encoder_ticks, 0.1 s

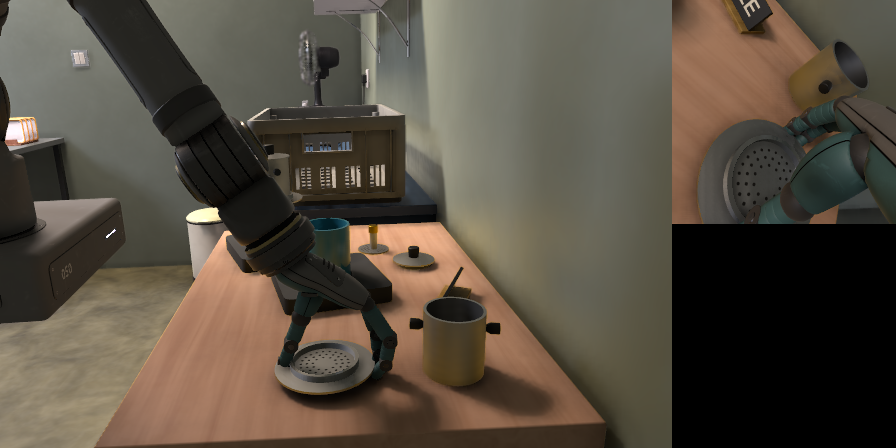R joints 41 38 11 108 52 8 -76, 482 -197 16, -9 1 -100, 99 -13 -9, 77, tips 12 -8 104, 18 83 105, 3 81 105. Torso joints 526. Base. Camera 457 -654 282, 7 96 -27, 100 -8 -3
2511,2485,2176,3281,2639,2141,1179,77,12,-8,104,18,83,105,3,81,105,526,0,0,2048

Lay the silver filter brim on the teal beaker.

2514,2487,2180,3281,2640,2139,1176,62,12,2,107,18,76,107,3,79,106,526,0,0,2048
